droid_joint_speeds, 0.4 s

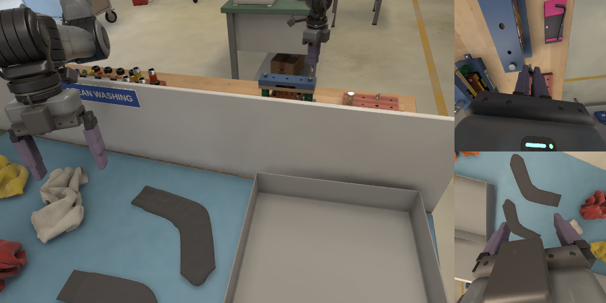R joints 25 -2 -1 92 -6 -103 7, 598 -221 386, 24 0 -97, 0 -100 0, 94. L joints -35 94 -63 121 9 -28 130, 11 447 197, 0 1 -100, -67 74 1, 11. Torso joints 785. Base. Camera 1017 15 727, -75 6 -66, 16 98 -9

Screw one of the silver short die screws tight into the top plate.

[0.00, 0.00, 0.00, 0.00, 0.00, 0.00, 0.00, 0.00, -0.05, -0.32, -0.09, 0.40, 0.29, -0.63, 0.88, 1.00, 0.000, 0.000, 0.000, 0.000]
